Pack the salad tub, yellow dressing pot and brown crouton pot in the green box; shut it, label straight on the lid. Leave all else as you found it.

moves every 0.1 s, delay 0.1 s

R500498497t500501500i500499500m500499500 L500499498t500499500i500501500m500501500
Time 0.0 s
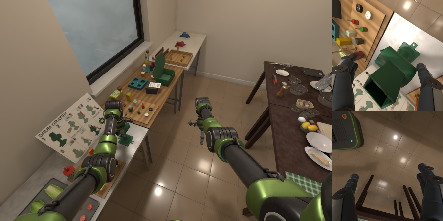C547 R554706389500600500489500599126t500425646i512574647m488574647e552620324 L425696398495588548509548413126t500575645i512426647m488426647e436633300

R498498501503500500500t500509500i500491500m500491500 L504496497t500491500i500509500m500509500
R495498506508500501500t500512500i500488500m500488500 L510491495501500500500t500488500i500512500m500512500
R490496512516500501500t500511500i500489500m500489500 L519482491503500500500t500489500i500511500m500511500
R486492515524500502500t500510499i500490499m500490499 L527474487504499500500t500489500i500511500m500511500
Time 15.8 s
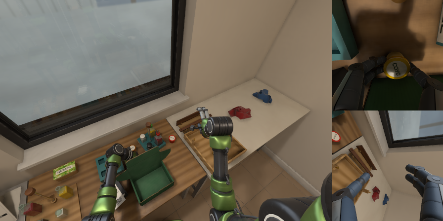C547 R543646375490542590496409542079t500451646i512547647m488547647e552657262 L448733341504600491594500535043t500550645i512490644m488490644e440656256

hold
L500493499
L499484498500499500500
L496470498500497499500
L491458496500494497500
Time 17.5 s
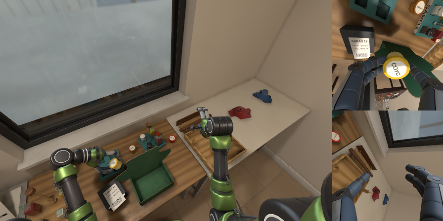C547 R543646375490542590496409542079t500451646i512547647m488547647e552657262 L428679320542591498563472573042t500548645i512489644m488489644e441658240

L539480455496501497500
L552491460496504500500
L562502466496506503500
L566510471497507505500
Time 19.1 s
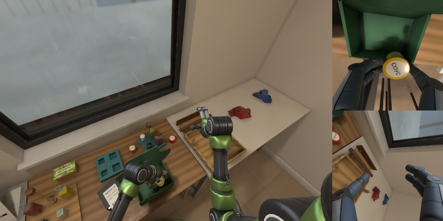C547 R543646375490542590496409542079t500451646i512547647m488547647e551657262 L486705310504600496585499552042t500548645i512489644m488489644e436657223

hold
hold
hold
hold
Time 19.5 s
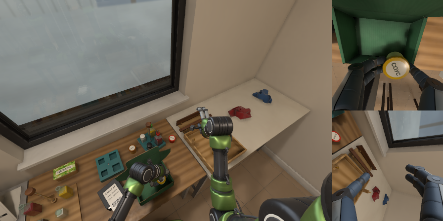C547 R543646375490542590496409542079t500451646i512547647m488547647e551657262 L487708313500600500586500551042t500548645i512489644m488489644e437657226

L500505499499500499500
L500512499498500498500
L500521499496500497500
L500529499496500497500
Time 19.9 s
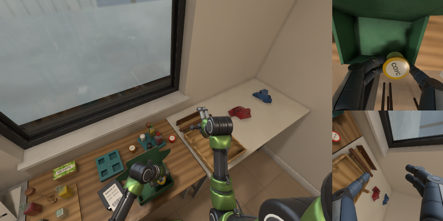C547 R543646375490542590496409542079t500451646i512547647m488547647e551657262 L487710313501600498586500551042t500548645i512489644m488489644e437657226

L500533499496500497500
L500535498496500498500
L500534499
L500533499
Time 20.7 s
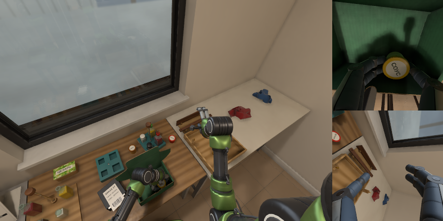C547 R543646375490542590496409542079t500451646i512547647m488547647e551657262 L488730313504600492586500551042t500548645i512489644m488489644e439657229

L500507499
hold
hold
hold
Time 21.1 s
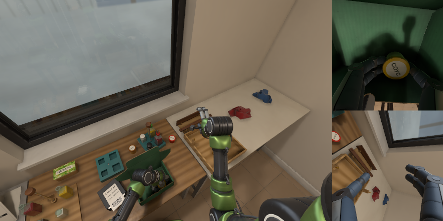C547 R543646375490542590496409542079t500451646i512547647m488547647e551657262 L488732313504600493586500551042t500548645i512489644m488489644e439658230

Lt500510499i500497499m500497499
hold
Lt500510499
Lt500506500i500496501m500496501
Li500494501m500494501
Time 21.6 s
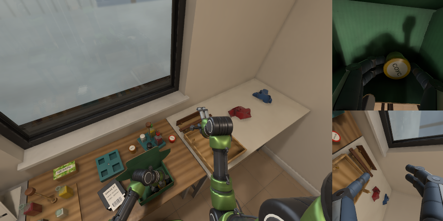C547 R543646375490542590496409542079t500451646i512547647m488547647e552657262 L488733313504600493586500551053t500557645i512487643m488487643e439658230

Lt500502501
Lt500502501i500495501m500495501
Lt500500501i500498501m500498501
Lt500499500i500500501m500500501
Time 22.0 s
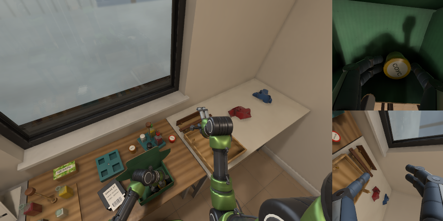C547 R543646375490542590496409542079t500451646i512547647m488547647e551657262 L488733313504600493586500551064t500562645i512481644m488481644e439658230

Li500501501m500501501
hold
Li500500501m500500501
Lm500499501
hold
L500495499
L500487498
L500474497
L501461496
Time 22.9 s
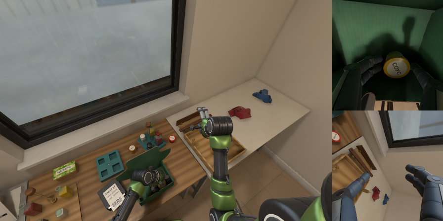C547 R543646375490542590496409542079t500451646i512547647m488547647e551657262 L488731313504600493586500551063t500560645i512481646m488480646e439658229

L502451497501500500500
L502445498503501501500
L502445502508502503500
L502447508513505506500
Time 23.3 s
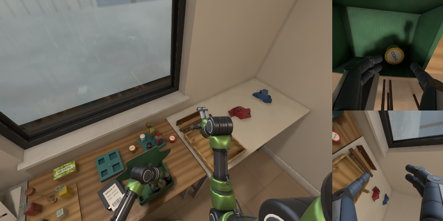C547 R543646375490542590496409542079t500451646i512547647m488547647e552657262 L488718312504600494586499551063t500560645i512481646m488480646e438657227

L499447512518507508500
L496445514519509508500
L489440510517510506500
L483435505510510503500
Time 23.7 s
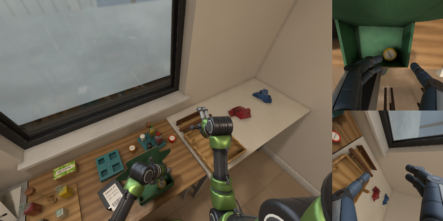C547 R543646375490542590496409542079t500451646i512547647m488547647e551657262 L488701316497599510589498545063t500560645i512481646m488480646e436657225

L476432498502509499500
L471431492494508495500
L467433492489506493500
L463436497486502492500
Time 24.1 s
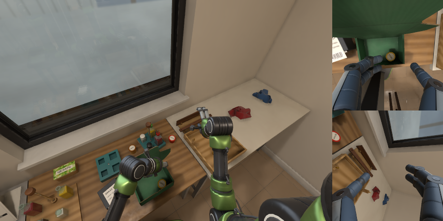C547 R543646375490542590496409542079t500451646i512547647m488547647e552657262 L482680317498598517594495535063t500560645i512481646m488480646e438657226

L461442509486497493500
L460451523488490494500
L461463537491485496500
L463477549494482498500
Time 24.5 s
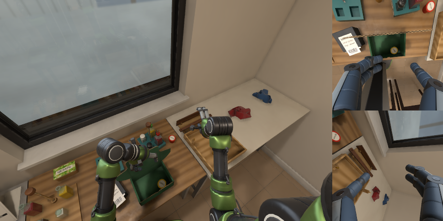C547 R543646375490542590496409542079t500451646i512547647m488547647e551657262 L469659319508600503592492539063t500560645i512481646m488480646e443658245

L466495555498484500500
L469512557500489502500
L472529555503496503500
L475542551504504504500
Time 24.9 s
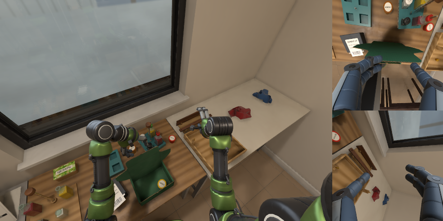C547 R543646375490542590496409542079t500451646i512547647m488547647e552657262 L459657334508600500585493553063t500560645i512481646m488480646e442656257

L478552546505510504500
L481559542505515504500
L484563538506518504500
L486566535506520504500
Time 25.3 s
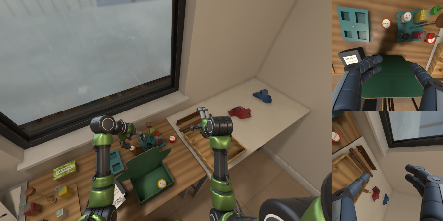C547 R543646375490542590496409542079t500451646i512547647m488547647e552657262 L451671350505600503588494546063t500560645i512481646m488480646e440655263

L486567533506521504500
L486567532506522504500
L487567531506522504500
L488567529506521503500
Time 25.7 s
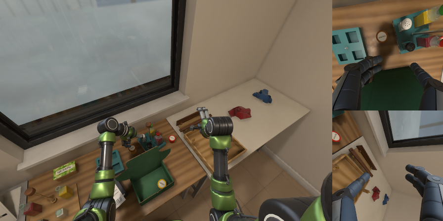C547 R543646375490542590496409542079t500451646i512547647m488547647e552657262 L447692362502600508597496525063t500560645i512481646m488480646e439653268

L489561525505517503500
L492550518504513502500
L495534511
L498518504502504501500
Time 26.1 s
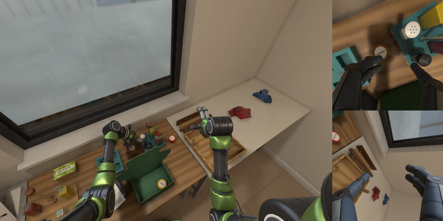C547 R543646375490542590496409542079t500451646i512547647m488547647e552657261 L443713370501599513600499505063t500560645i512481646m488480646e437649277

hold
L500501499
hold
hold
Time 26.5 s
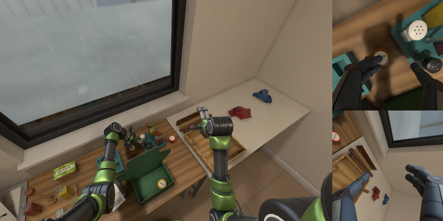C547 R543646375490542590496409542079t500451646i512547647m488547647e552657261 L442717372500599514600500501063t500560645i512481646m488480646e437648279

Lt500493501i500496500m500496500
Lt500490501i500493501m500493501
Lt500490501
Lt500490500i500493501m500493501
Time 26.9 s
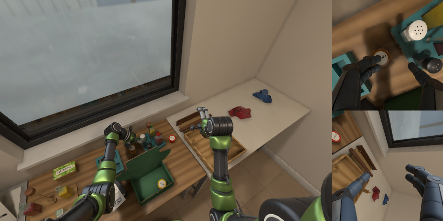C547 R543646375490542590496409542079t500451646i512547647m488547647e552657261 L442717372500599514600500502059t500552646i512475647m488475647e437648279

Lt500490500i500493501m500493501
Lt500490500i500493501m500493501
Lt500490500i500493501m500493501
Lt500491500i500493501m500493501
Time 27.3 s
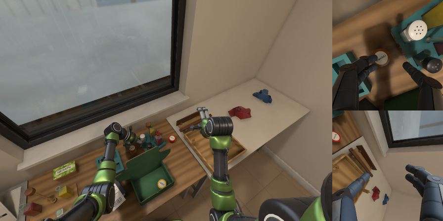C547 R543646375490542590496409542079t500451646i512547647m488547647e552657262 L442717372500599514600500502056t500541646i512469648m488468648e437648279

Lt500491500i500493501m500493501
Lt500492499i500493500m500493500
Lt500492499i500493500m500493500
Lt500493499i500493500m500493500
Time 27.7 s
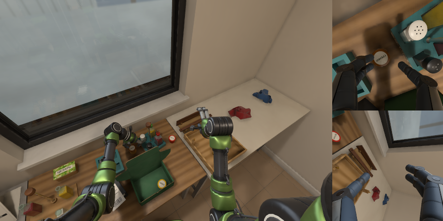C547 R543646375490542590496409542079t500451646i512547647m488547647e552657262 L442717372500599514600500502053t500530646i512460649m488459649e437648279

Lt500494500i500493500m500493500
Lt500495500i500493500m500493500
L500500499i500494499m500494499
L500501499i500494499m500495499
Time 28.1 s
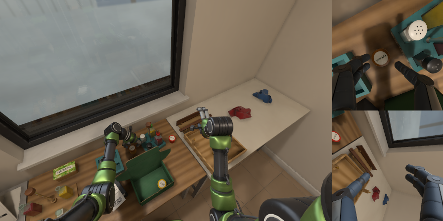C547 R543646375490542590496409542079t500451646i512547647m488547647e552657262 L442717372500599514600500502054t500524646i512452649m488452649e437648279

L500503499i500495499m500496499
L500504499i500495499m500495499
L500506499i500495499m500495499
L500508499i500495499m500495499
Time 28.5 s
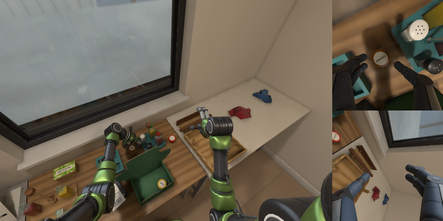C547 R543646375490542590496409542079t500451646i512547647m488547647e552657262 L442719372500599514600500502059t500523645i512446648m488446648e437648279

L500512499
L501516499
L501521499
L501523499
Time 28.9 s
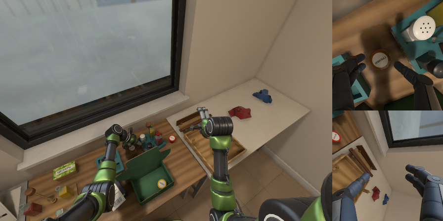C547 R543646375490542590496409542079t500451646i512547647m488547647e552657262 L442723372500599514600500502063t500523645i512443647m488443647e436648280

L500522499
L500517499
L500511499
L500505499500500500500
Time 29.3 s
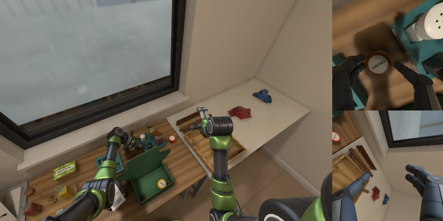C547 R543646375490542590496409542079t500451646i512547647m488547647e552657261 L442730372500599514600500502063t500523645i512443647m488443647e436646282

hold
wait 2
Lt500497501i500505500m500506500
Lt500496501i500507501m500507501
Lt500495500i500507501m500507501
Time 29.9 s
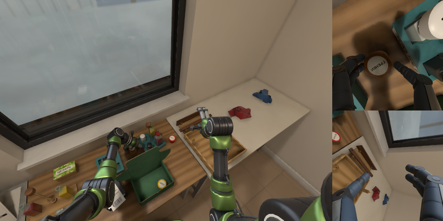C547 R543646375490542590496409542079t500451646i512547647m488547647e552657262 L442731372500599514600500501059t500521646i512445647m488445647e436646283

Lt500494499i500507500m500506500
Lt500493499m500504500
Lt500494499i500504500m500503500
Lt500494499i500503500m500503500
